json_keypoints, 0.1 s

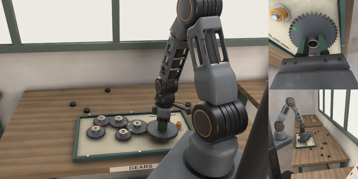R 302 -144 70, -3 4 -100, -46 88 5, 32. Base. Camera -56 577 710, 50 -70 -51, -81 -59 2
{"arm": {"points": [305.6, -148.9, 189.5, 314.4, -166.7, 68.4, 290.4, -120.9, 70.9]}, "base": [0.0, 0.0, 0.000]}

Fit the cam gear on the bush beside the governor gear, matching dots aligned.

{"arm": {"points": [302.8, -143.4, 189.6, 306.8, -152.2, 69.6, 297.5, -134.5, 69.6]}}
